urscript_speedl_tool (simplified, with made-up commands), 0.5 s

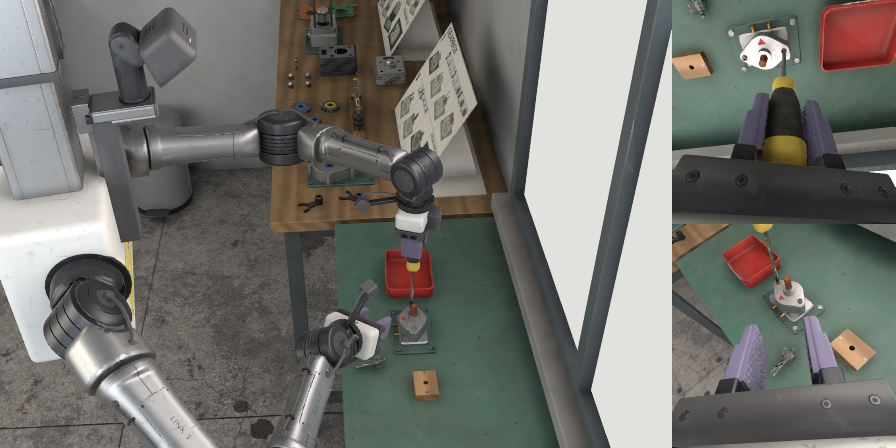R 27 1125 1119, 49 42 76, 84 0 -54, 36. L 111 1074 1277, -1 100 0, 31 0 95, 29. Base. Camera 1280, -2 62 78, 100 4 0

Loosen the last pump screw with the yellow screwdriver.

right: speedl(in_tool([0.000, 0.000, 0.000, 0.00, 0.00, 0.00]), a=5)
right: rq_move(156)
left: speedl(in_tool([0.002, 0.003, 0.000, 0.00, -0.01, -2.06]), a=5)
left: rq_move(255)
set_base([0.000, 0.000, 0.000])
